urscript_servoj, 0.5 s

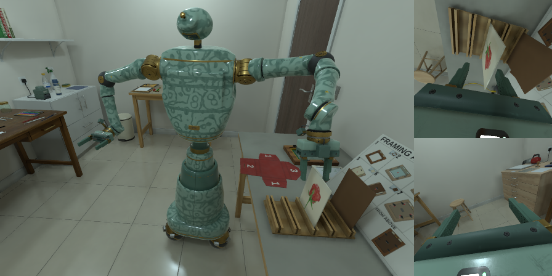R joints -26 79 -49 94 66 93 139, 283 -541 70, 99 -14 -7, -14 -99 -1, 110. L joints -50 113 34 94 108 -64 -133, 492 487 189, 24 9 -97, -12 99 6, 60. Torso joints 368. Base. Camera 1053 225 573, -88 -15 -45, -18 98 2
servoj([-0.4513, 1.3773, -0.8573, 1.6367, 1.1553, 1.6200, 2.4297]) # right
rq_move(0) # right
servoj([-0.8787, 1.9704, 0.5908, 1.6389, 1.8865, -1.1087, -2.3171]) # left
rq_move(117) # left
set_torso([0.368])
set_base([0.000, 0.000, 0.0000])

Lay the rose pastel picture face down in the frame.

servoj([-0.9017, 1.9743, 0.5834, 1.6396, 1.8559, -1.0759, -2.3116]) # left
rq_move(255) # left
